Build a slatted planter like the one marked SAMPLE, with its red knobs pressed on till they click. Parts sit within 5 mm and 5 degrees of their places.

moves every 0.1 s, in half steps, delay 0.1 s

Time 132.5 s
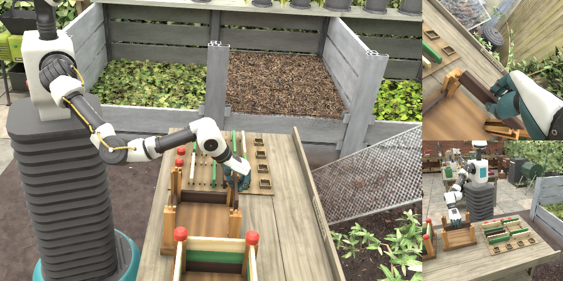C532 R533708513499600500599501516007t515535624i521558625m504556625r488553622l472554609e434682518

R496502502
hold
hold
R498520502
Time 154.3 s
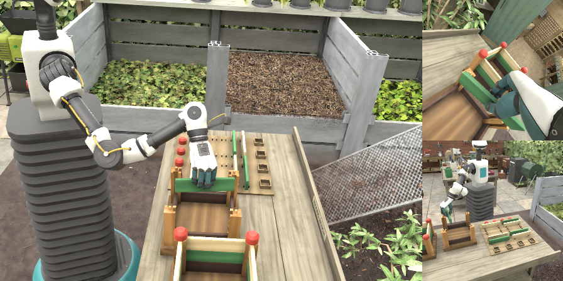C532 R508695494500600501528501404007t516534625i521557627m504555626r487551622l473551609e429685516

R494538469498514500500t499516495r501496498
R495524489
R498504500
hold
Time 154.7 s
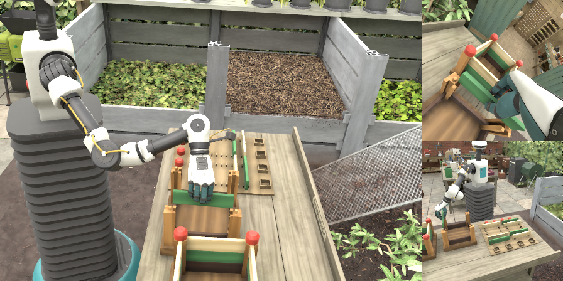C532 R507701485500600500515500401007t515534625i521557627m504555626r487551622l473551609e428684514

hold
R498500498504498497500
R497504496509496495500
R497508496509496495500
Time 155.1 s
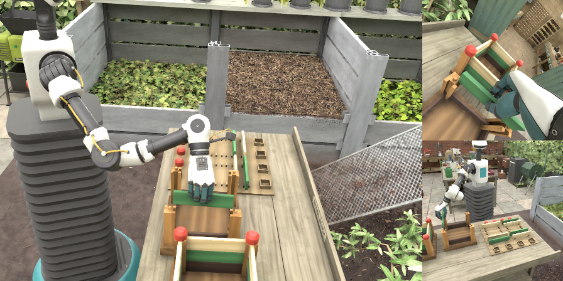C532 R507701486501600501516501401007t515534625i521557627m504555626r487551622l473551609e428684514

R496512500
R498514502
R498514504
R500516502
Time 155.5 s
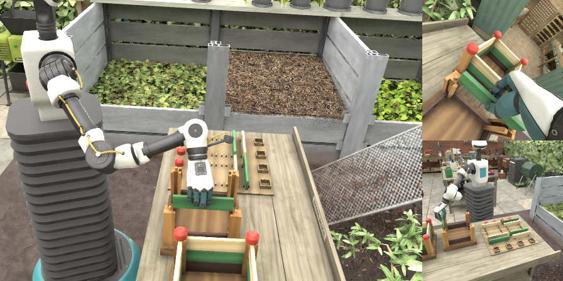C532 R507704485503600505518504402007t515534625i521557627m504555626r487551622l473551609e425683510

R498518502
R498518502
R498514502
R498508502
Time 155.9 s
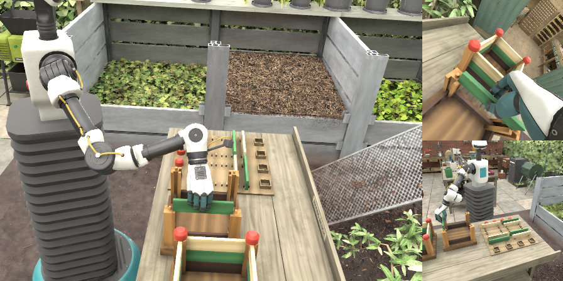C532 R507708485503600505518504402007t515534625i521557627m504555626r487551622l473551609e424684511

hold
hold
hold
R498520502
